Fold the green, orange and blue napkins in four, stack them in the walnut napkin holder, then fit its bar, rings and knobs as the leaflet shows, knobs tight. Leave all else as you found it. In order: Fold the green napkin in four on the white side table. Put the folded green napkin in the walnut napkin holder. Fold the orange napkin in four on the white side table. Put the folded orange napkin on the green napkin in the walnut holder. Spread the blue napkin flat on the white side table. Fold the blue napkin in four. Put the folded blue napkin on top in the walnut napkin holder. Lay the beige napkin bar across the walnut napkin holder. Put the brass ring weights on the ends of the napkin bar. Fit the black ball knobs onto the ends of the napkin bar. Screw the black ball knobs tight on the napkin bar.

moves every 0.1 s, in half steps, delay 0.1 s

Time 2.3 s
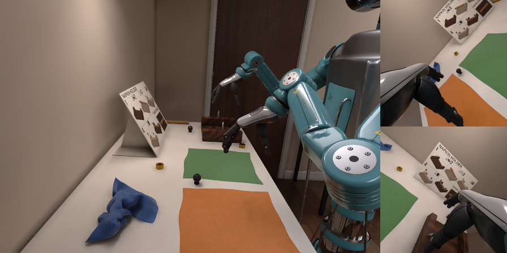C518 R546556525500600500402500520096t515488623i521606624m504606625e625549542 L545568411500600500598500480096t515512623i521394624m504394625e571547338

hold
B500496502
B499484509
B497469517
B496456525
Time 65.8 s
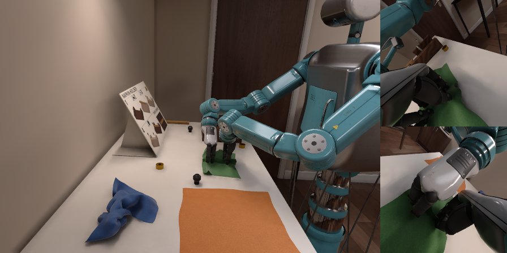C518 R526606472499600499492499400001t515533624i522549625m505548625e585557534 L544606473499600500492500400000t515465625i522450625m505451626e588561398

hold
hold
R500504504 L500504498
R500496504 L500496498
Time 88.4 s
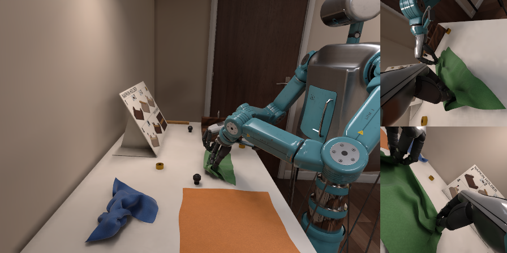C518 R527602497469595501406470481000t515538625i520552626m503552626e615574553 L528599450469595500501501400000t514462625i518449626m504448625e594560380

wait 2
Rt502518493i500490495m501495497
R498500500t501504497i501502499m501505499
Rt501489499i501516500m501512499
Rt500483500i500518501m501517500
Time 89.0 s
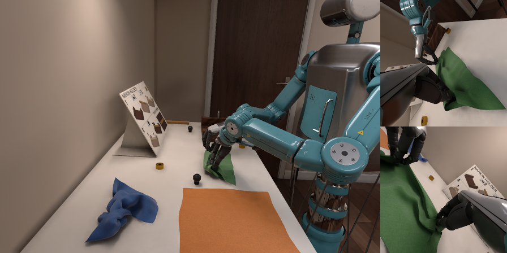C518 R527603497469595501406470481000t515539625i521553626m504554626e615574553 L529599450469595500501501400000t514462625i518449626m504448625e594560380

Rt500481501i500518500m500516501
Rt500489500i500509499
Rm500504500
Rt500499500i500501500
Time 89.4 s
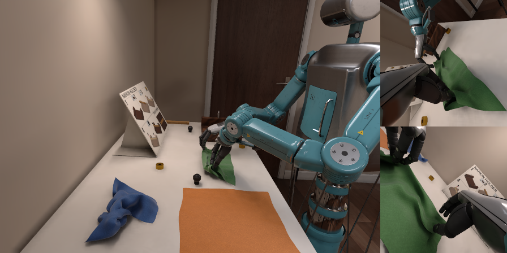C518 R527602497469595501406470481034t515522625i521571626m504572626e615574553 L529599450469595500501501400000t514462625i518449626m504448625e594560380

hold
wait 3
R500498500
R502496500
R504490500e497496508
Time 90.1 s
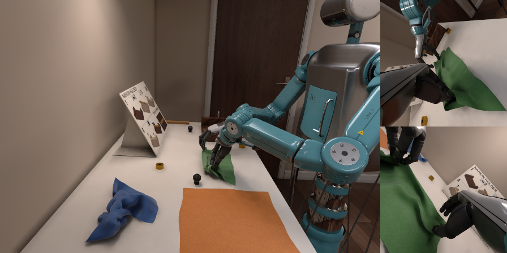C518 R527602497469595501406470481036t515521625i521573625m504573626e615574553 L529599450469595500501501400000t514462625i518449626m504448625e594560380

R508482501
R512472497500492496500
R519468496503482492500
R527468495503468486500
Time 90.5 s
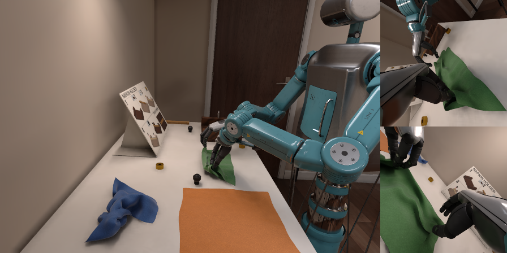C518 R529599496470596500407471479036t515521625i521573625m504573626e614573555 L529599450469595500501501400000t514462625i518449626m504448625e594560380

R533474491506456478500
R535478487509448475500
R538482486509442473500
R540486486507438475500
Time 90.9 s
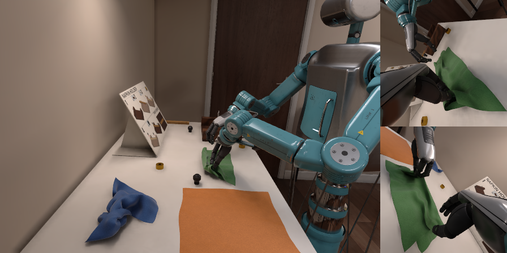C518 R536593495484599498414485451036t515521625i521573625m504573626e608566563 L529599450469595500501501400000t514462625i518449626m504448625e594560380

R542492486506434480500
R542498484505434486500
R544504482503432492500
R542508484500436496500
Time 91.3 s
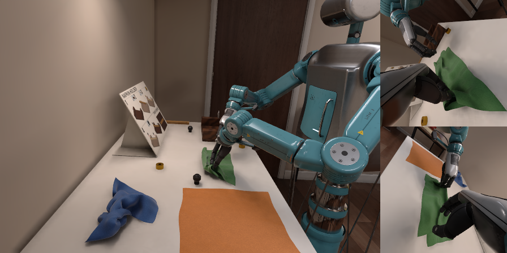C518 R545591491498600500444499417036t515521625i521573625m504573626e601558568 L529599450469595500501501400000t514462625i518449626m504448625e594560380

R538510486498444498500
R529508489500456498500
R519506492500470498500
R511504495500482500500
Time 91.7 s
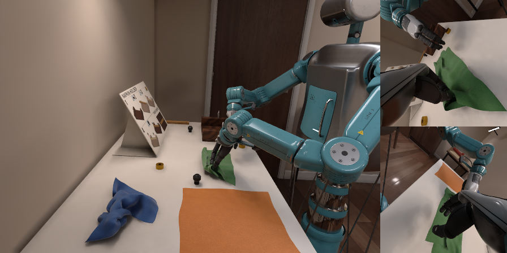C518 R553593488500600500485500401036t515521625i521573625m504573626e598556567 L529599450469595500501501400000t514462625i518449626m504448625e594560380

hold
hold
hold
R492508501494498499500
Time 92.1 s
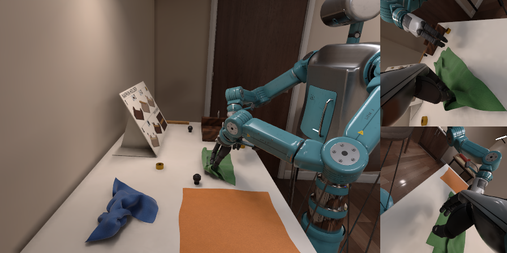C518 R554594488499600500491500400036t515521625i521573625m504573626e598556567 L529599450469595500501501400000t514462625i518449626m504448625e594560380

R483520504488494499500
R477536508484492500500
R473546505482492502500
R481544504486494501500
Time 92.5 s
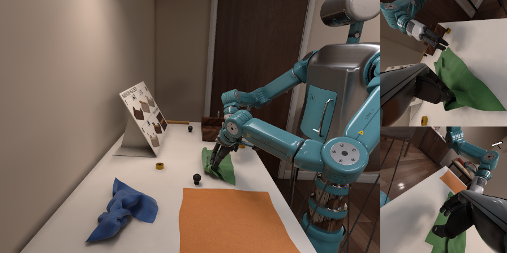C518 R551598488500600493494493400036t515521625i521573625m504573626e599557567 L529599450469595500501501400000t514462625i518449626m504448625e594560380

R490536503
R498524502
R504512500
R514508499500500500500
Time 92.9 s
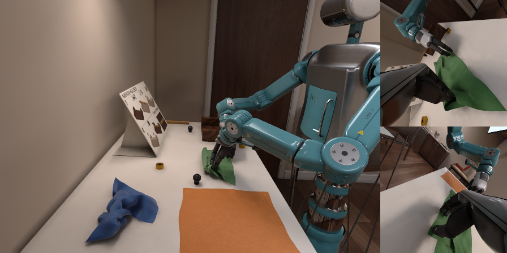C518 R549605489500599486497486401036t515521624i521573625m504573626e600560565 L529599450469595500501501400000t514462625i518449626m504448625e594560380

R522508500 L500502500
R530508503
R534508503t502499500
R528506503t503498500
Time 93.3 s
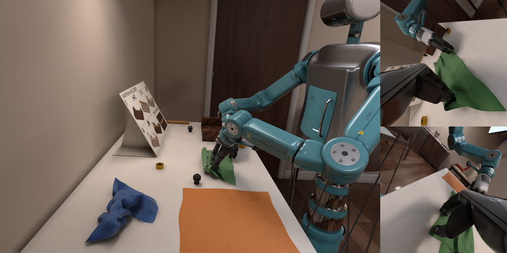C518 R552605489499599486497486401035t513523624i521573625m504573626e603560567 L529599450469595500501501400000t514462625i518449626m504448625e594560380

R518502502504500498500
R508488499510500499500t503497501
R500474498516500500500t502497501
R496470498516500500500t500499501
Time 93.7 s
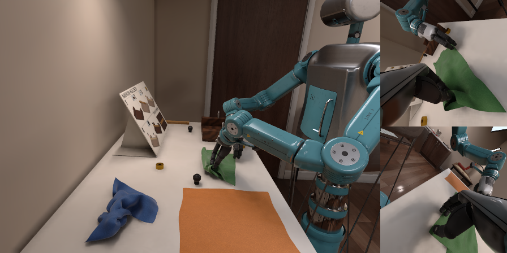C518 R556604489500599490497490401036t516522624i521573625m504573626e604560568 L529599450469595500501501400000t514462625i518449626m504448625e594560380

R496476498514500499500t499501500
hold
R500496500504500500500
hold
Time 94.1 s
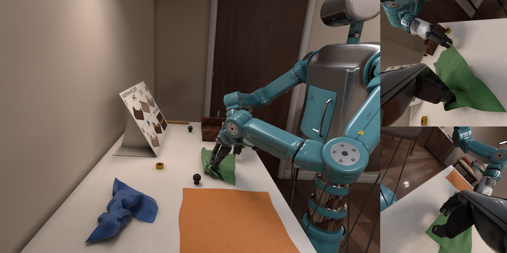C518 R555600489500600500497500400036t515521625i521573625m504573626e599557567 L529599450469595500501501400000t514462625i518449626m504448625e594560380

hold
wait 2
R500500498
hold
R500500498
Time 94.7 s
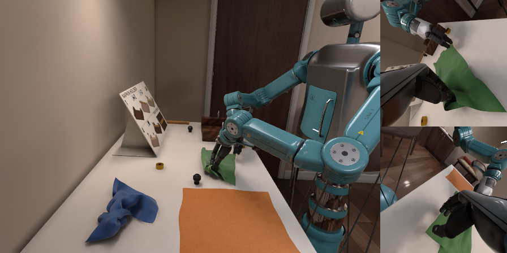C518 R555600489500600500497500400036t515521625i521573625m504573626e599557567 L529599450469595500501501400000t514462625i518449626m504448625e594560380

hold
hold
R498504500500502500500t500498500i500501500m500501500
R498508500500506500500
R496514500500510500500
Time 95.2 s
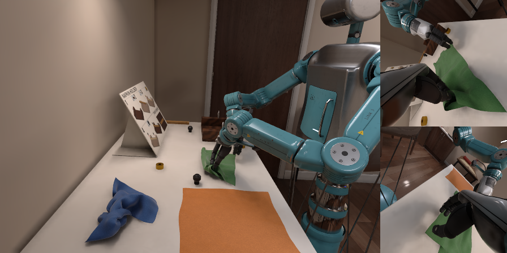C518 R555600489500600500496500400037t515521625i521573625m504573626e599557566 L529599450469595500501501400000t514462625i518449626m504448625e594560380

R494518499500514500500
R494520499500514500500
R494522499500510500500
R496520500500506500500
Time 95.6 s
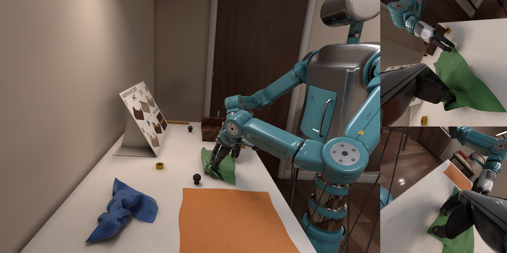C518 R554604488500600500487500401039t515520625i521573626m504574626e601559566 L529599450469595500501501400000t514462625i518449626m504448625e594560380

R498516500
R500510500
R502510500
Rm500501500
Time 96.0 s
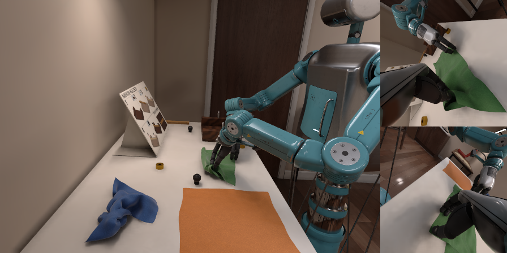C518 R554606488500600500485500401039t515519625i521573625m504573625e601560566 L529599450469595500501501400000t514462625i518449626m504448625e594560380

R502512502t500501500
Ri499501500
Ri499502500m500502500
Rt500504500i500498500m500498500
Rt500506500i500496500m500496500
hold
Ri500496500m500496500
Rt500505500i500496500m500496500
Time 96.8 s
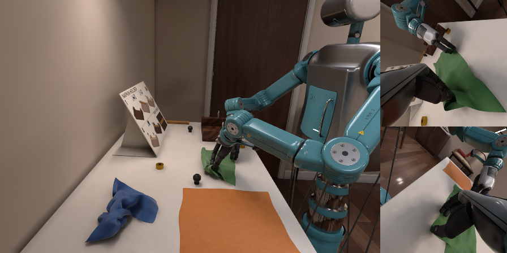C518 R553606488500600500485500401034t515522625i521570625m504570625e601560566 L529599450469595500501501400000t514462625i518449626m504448625e594560380

Rt500505500i500496500m500496500
Rt500505500i500496500m500496500
Rt500506499i500496500m500496500
R502512500i500496500m500496500
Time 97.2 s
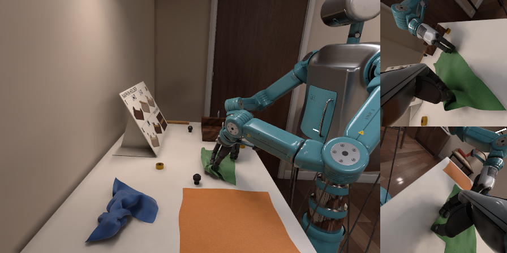C518 R553606488500600501485501401027t515524625i521566625m504566625e601560566 L529599450469595500501501400000t514462625i518449626m504448625e594560380

Rt500506500i500496500m500496500
Ri500496500m500496500
Rt500503500i500496500m500496500
Rt500504500i500496500m500496500
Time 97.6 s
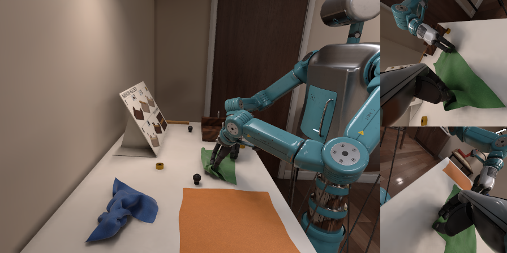C518 R553606488500600500485500401017t515529624i521561625m504561625e601560565 L529599450469595500501501400000t514462625i518449626m504448625e594560380

Rt500505500i500496500m500496500
Ri500496500m500496500
Rt500505500i500496500m500496500
Rt501500500i500495500m500495500
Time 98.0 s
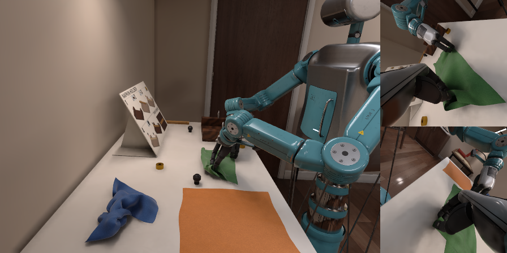C518 R553606488500600500485500401009t515532625i521557625m504557625e601560566 L529599450469595500501501400000t514462625i518449626m504448625e594560380

Ri500495500m500495500
Ri500495500m500495500
Ri500495500m500495500
Rt500501500i500495499m500495500
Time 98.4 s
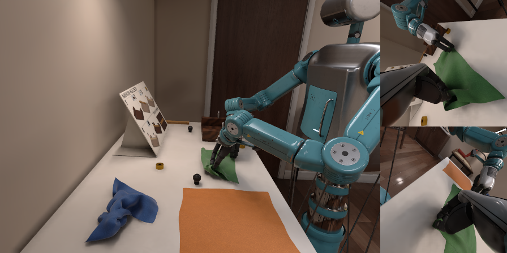C518 R553606488499600500485500401005t515532625i521552626m504552626e601560565 L529599449469595500501501400000t514462625i518449626m504448625e594560380

Rt500504499i500497499m500499499
Rt501511498i500494498m500498499
Rt502517495i499491497m500497498
Rt502519494i499490496m500496498
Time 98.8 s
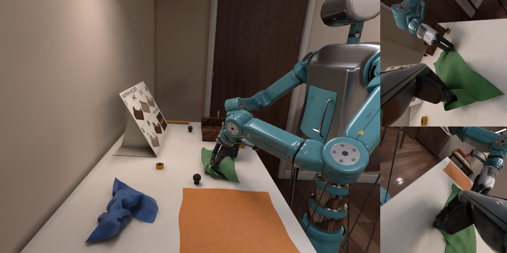C518 R553606488499600500485500401000t515535624i521547625m504549625e601560566 L529599450469595500501501400000t514462625i518449626m504448625e594560380

Rt502518494i498489495m500495498
hold
hold
hold
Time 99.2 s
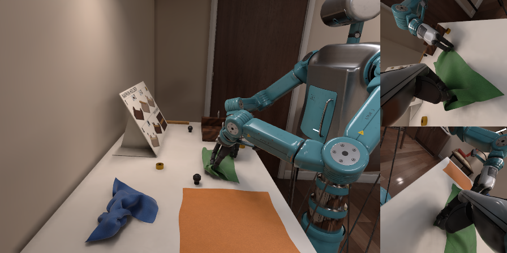C518 R554606488500600500485500401000t514537624i519548625m504547624e601560566 L529599450469595500501501400000t514462625i518449626m504448625e594560380

R500502502
R500492502
R498474502 L498498500500500498500
R494456501 L498496502
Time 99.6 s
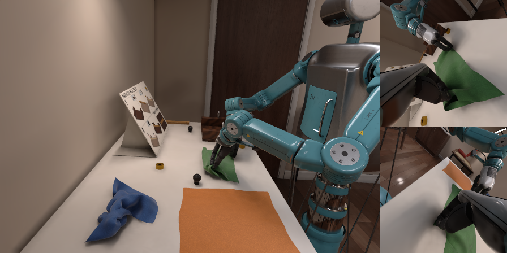C518 R553605488500600500485500401000t514536624i517548625m504547625e601560566 L529599450469595500501501400000t514462625i518449626m504448625e594560379

R487442505 L498490504501500492500
R481430506 L493482505499500486500
R477422508 L489470507500500480500
R473418511 L491464509501500474500
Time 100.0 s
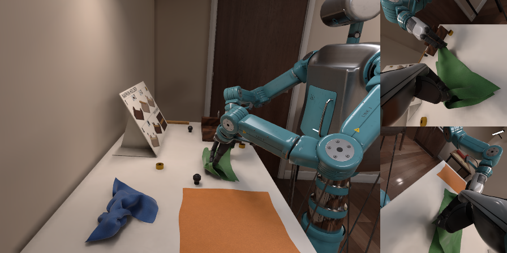C518 R551591489500600500485500401000t515537624i517549625m504547625e598556567 L528596450476597500501501400000t514462625i518449626m504448625e592558381

R469414511 L489458509501500474500
R467414511 L487456511499500474500
R465414511500500500500t502517494 L487454509498500480500
R465414511 L489454509499500486500
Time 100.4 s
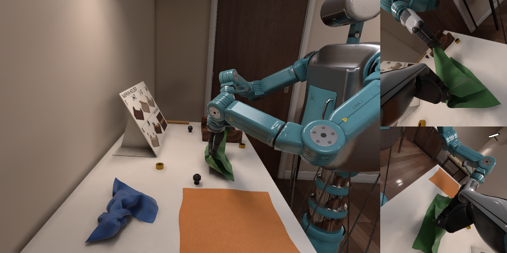C518 R544573492500600500485500401000t515537624i517549625m504547625e591548567 L526587452495600500501500400000t514462625i518449626m504448625e583552387

R467414509 L491452507
R467412507 L491452507
R467414505 L491452507
R467416505 L489452505500500498500
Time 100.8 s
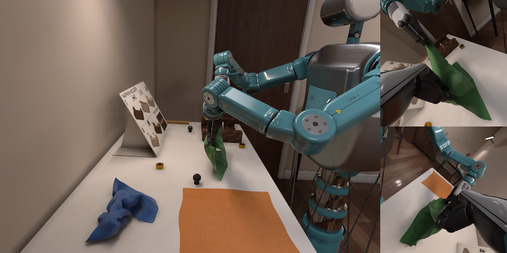C518 R537554494500600500485500401000t515538624i517550625m504547625e583538564 L525577454499600500501500400000t514462625i518449626m504448625e578546391

R469424505 L491456505
R473436505 L493464505
R481454504 L496474504
R488470503 L496482502
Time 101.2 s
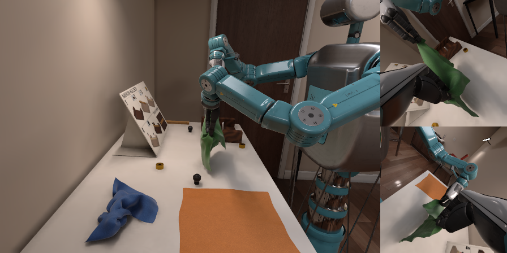C518 R531538495500600500485500401000t515538624i517550625m504547625e576527559 L523567455500600500501500400000t514462625i518449626m504448625e575541393

R494486501
hold
L500500500
hold
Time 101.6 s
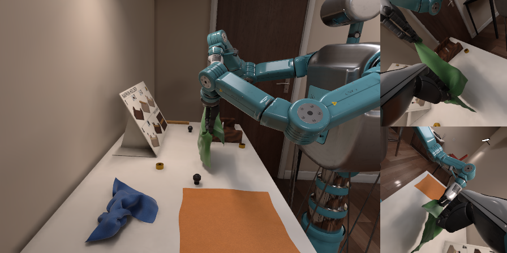C518 R530536495500600500485500401000t516538624i517550625m504547625e576525559 L523567455500600500501500400000t514462625i518449626m504448625e574540393

hold
hold
hold
R498502502
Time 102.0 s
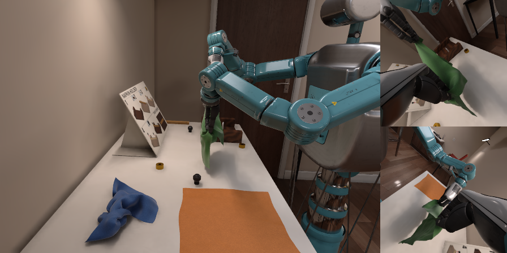C518 R530536495500600500485500401000t516538624i517550625m504547625e576525559 L523566455500600500501500400000t514462625i518449626m504448625e574540393

R498502502
hold
hold
hold
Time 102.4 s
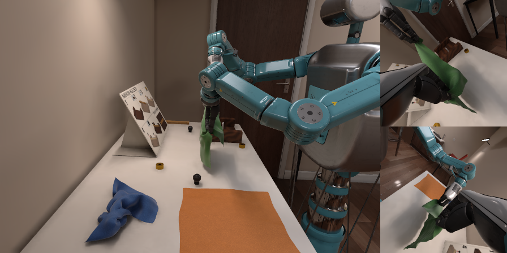C518 R530537495500600500485500401000t516538624i517550625m504547625e576525559 L523566455500600500501500400000t514462625i518449626m504448625e574540393

hold
hold
hold
hold
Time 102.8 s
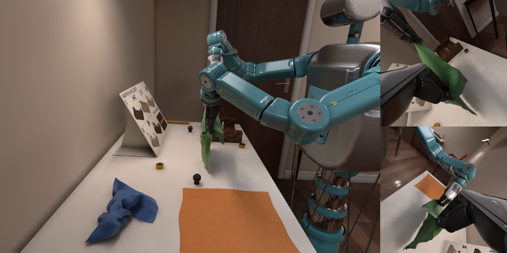C518 R530537495500600500485500401000t516538624i517550625m504547625e576525559 L523566455500600500501500400000t514462625i518449626m504448625e574540393

hold
hold
hold
hold
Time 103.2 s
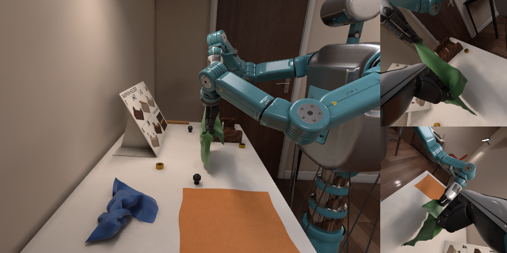C518 R530537495500600500485500401000t516538624i517550625m504547625e576525559 L523566455500600500501500400000t514462625i518449626m504448625e574540393

hold
hold
hold
hold
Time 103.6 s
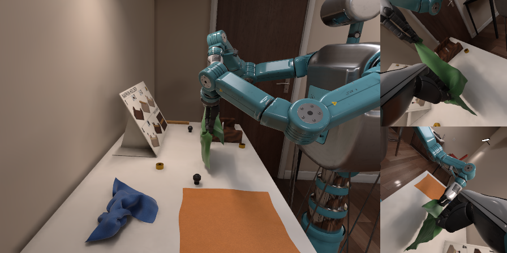C518 R530537495500600500485500401000t516538624i517550625m504547625e576525559 L523566455500600500501500400000t514462625i518449626m504448625e574540393

hold
hold
hold
hold
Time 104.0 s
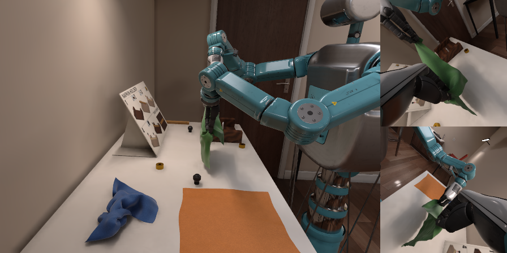C518 R530537495500600500485500401000t516538624i517550625m504547625e576525559 L523566455500600500501500400000t514462625i518449626m504448625e574540393

hold
hold
hold
hold
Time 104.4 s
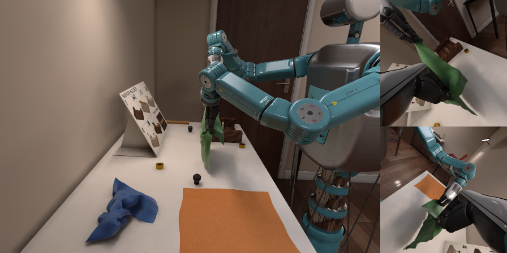C518 R530537495500600500485500401000t516538624i517550625m504547625e576525559 L523566455500600500501500400000t514462625i518449626m504448625e574540393

hold
hold
hold
hold
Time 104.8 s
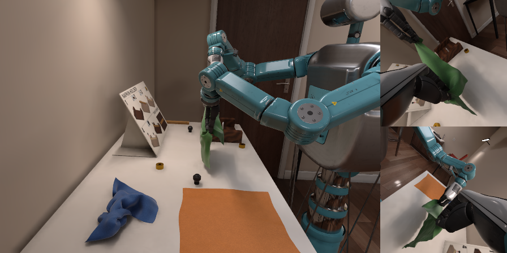C518 R530537495500600500485500401000t516538624i517550625m504547625e576525559 L523566455500600500501500400000t514462625i518449626m504448625e574540393

hold
hold
hold
hold
hold
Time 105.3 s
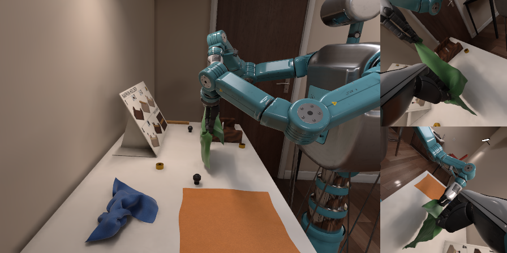C518 R530537495500600500485500401000t516538624i517550625m504547625e576525559 L523566455500600500501500400000t514462625i518449626m504448625e574540393

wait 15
R504508500 L502506498
R510516499 L506512499
R522528500e512516519 L515522495
R532538499 L523532494
R544546498500498500500 L535540489
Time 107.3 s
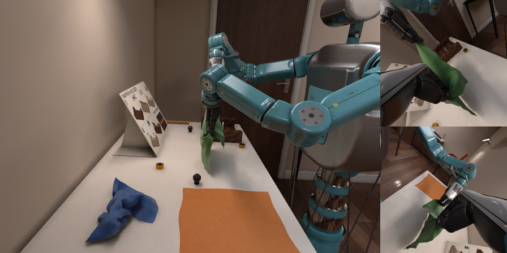C518 R533541495500600500485500401000t516538624i517550625m504547625e578529562 L525570455500600500501500400000t514462625i518449626m504448625e577544391

R553550495 L546544486
R559550496500496500500 L552548485
R559548496 L552548485e540530460
R552550499500496498500 L544546484
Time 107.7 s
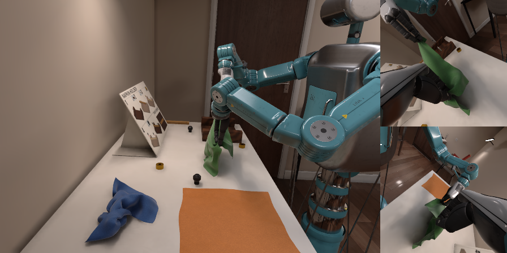C518 R543550494499600500487500401000t516538624i517550625m504547625e583536566 L533578452500600500501500400000t514462625i518449626m504448625e582550385

R544554500500496498500 L530544485
R534560505500496500500 L513544489
R523566508500496500500 L499544492
R517568510500496500500 L489542491
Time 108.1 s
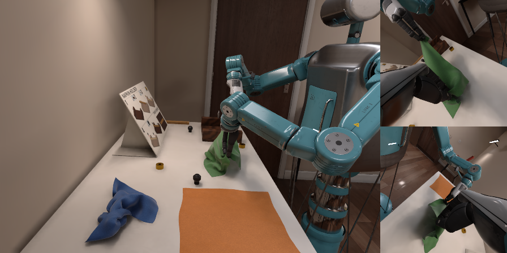C518 R553564494499600500490500401000t516538624i517550625m504547625e592544572 L540589449500600500501500400000t514462625i518449626m504448625e589555380

R513568509500496500500 L485540492
R513564509 L482536494
R511562509500498500500 L480534494
R507556507500498500500 L482530494
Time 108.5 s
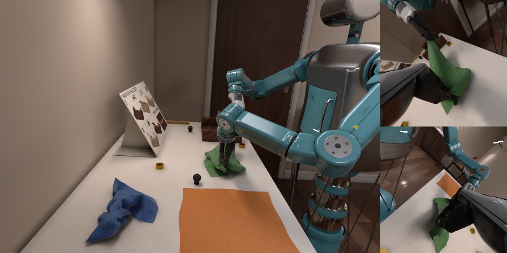C518 R556576496500600500492500400000t516538624i517550625m504548625e597549574 L537596448501600500501500400000t514463625i518449626m504448625e590556381

R505548507500498500500 L482526496
R506534505 L486518497
R504520504 L492510499
R502508502 L496504498
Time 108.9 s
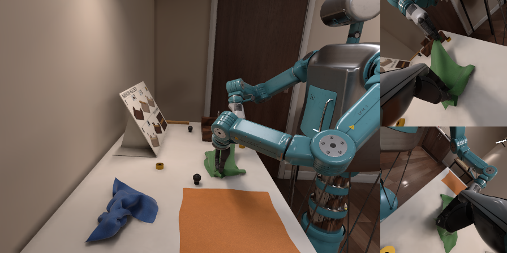C518 R557587497500600500494500400000t516538624i517550625m503548625e601552575 L533602447501600500501500400000t513463625i518449626m504447625e589557384

L498502498
R500500500
hold
hold
hold
